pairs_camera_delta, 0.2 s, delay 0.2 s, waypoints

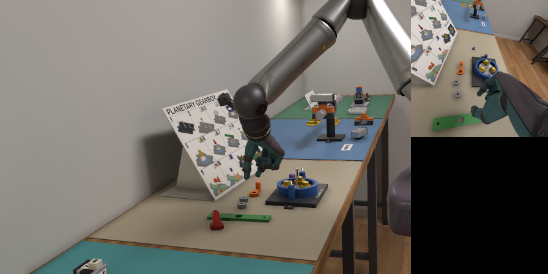R 120 91 1293, -25 89 38, 72 -9 69, 14, tips 15 27 124, 15 67 125, 7 43 74, -10 40 66, -21 39 60. Camera 467, -8 -98 -20

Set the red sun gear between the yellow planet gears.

position x=-88 y=+39 z=-58 rotation rx=+6.4 ry=-5.1 rz=-2.1 thumb thumb_x=+0 thumb_y=+0 thumb_z=+1 index index_x=+1 index_y=+0 index_z=+0 middle middle_x=+0 middle_y=+0 middle_z=+0 ring ring_x=+0 ring_y=+1 ring_z=-1 little little_x=+0 little_y=+0 little_z=+0
